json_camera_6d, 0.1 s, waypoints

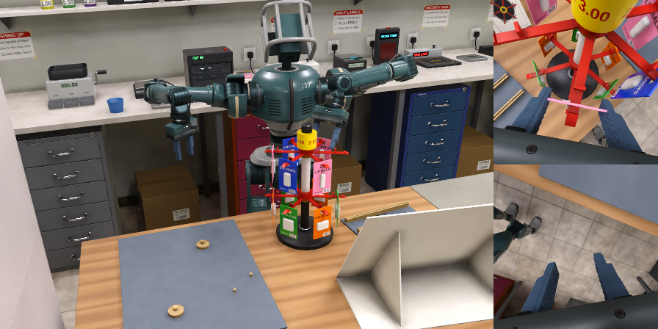R -219 -38 1662, 4 90 43, -65 35 -68, 46. L 253 -70 1574, -27 96 -2, -81 -21 54, 62. Base. Camera 907, -3 -91 -42
{"right": {"position": [-0.219, -0.038, 1.662], "rotation": [0.761, 0.252, -0.598, -0.648, 0.350, -0.677], "gripper": 0.046}, "left": {"position": [0.253, -0.070, 1.574], "rotation": [-0.520, -0.164, -0.839, -0.811, -0.214, 0.544], "gripper": 0.062}, "base": [0.000, 0.000, 0.000]}

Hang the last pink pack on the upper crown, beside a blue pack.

{"right": {"position": [-0.219, -0.039, 1.662], "rotation": [0.761, 0.252, -0.599, -0.648, 0.350, -0.676], "gripper": 0.047}, "left": {"position": [0.246, -0.069, 1.578], "rotation": [-0.465, -0.156, -0.871, -0.854, -0.180, 0.488], "gripper": 0.061}, "base": [0.000, 0.000, 0.000]}
